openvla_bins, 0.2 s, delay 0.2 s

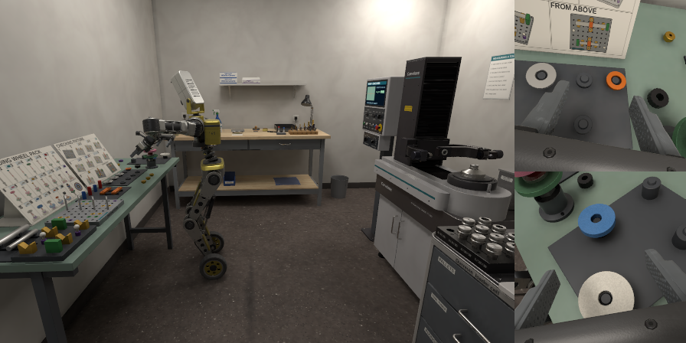R -776 -215 2281, -31 81 -50, -91 -11 40, 94. L -825 -115 1885, -75 60 27, 13 -27 95, 67. Base. Camera 501, 0 -96 -27

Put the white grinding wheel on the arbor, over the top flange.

129 130 130 129 126 127 217 108 149 109 128 134 131 154 128 128 128
